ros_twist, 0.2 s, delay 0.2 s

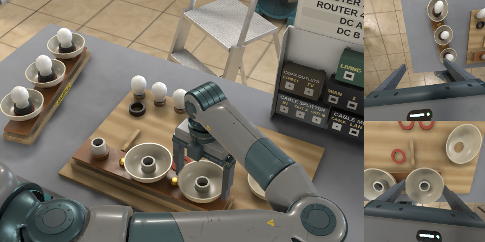R 451 -344 964, 0 0 -100, -18 -98 0, 120. L 564 409 1205, 0 0 -100, 0 -100 0, 128. Base. Camera -264 -633 1917, 65 31 -70, 43 -90 -1

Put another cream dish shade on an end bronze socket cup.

right_twist: {linear: {x: 0.000, y: 0.000, z: 0.000}, angular: {x: 0.00, y: 0.00, z: 0.00}}
right_gripper: {position: 0.100}
left_twist: {linear: {x: 0.000, y: 0.000, z: 0.000}, angular: {x: 0.00, y: 0.00, z: 0.00}}
left_gripper: {position: 0.128}
cmd_vel: {linear: {x: 0.000, y: 0.000}, angular: {z: 0.00}}
